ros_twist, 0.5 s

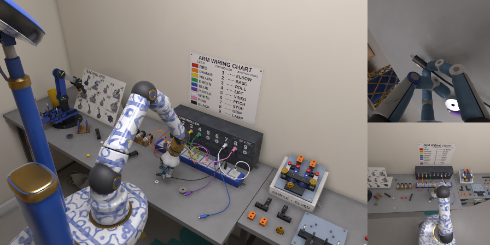R 438 76 845, -21 31 -93, 50 -78 -37, 14, tips 0 28 102, 8 1 142, -9 0 143. Base. Camera -372 -681 1841, 67 52 -53, 62 -79 1

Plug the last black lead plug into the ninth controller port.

twist: {linear: {x: -0.011, y: -0.030, z: 0.137}, angular: {x: -0.04, y: 0.00, z: -0.13}}
gripper: {position: 0.015}
thumb: {thumb_x: 0.000, thumb_y: 0.000, thumb_z: 0.000}
index: {index_x: -0.002, index_y: -0.002, index_z: -0.002}
middle: {middle_x: 0.000, middle_y: 0.000, middle_z: 0.000}
cmd_vel: {linear: {x: 0.000, y: 0.000}, angular: {z: 0.000}}
